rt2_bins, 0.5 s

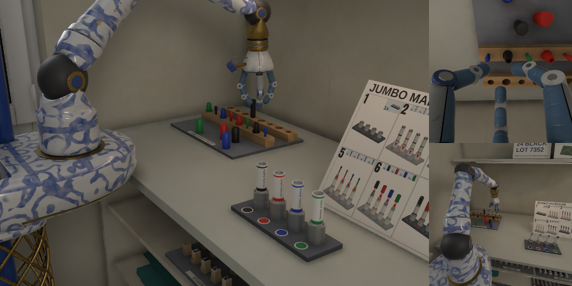R 605 -36 137, 4 1 -100, 53 84 3, 35, tips 0 -25 146, 22 13 146, -22 13 146. Base. Camera -291 -1138 522, 53 78 -34, 83 -56 -1

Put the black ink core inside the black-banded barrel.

0 182 208 122 128 128 128 191 128 128 128 128 128 128 128 128 128 128 128 128
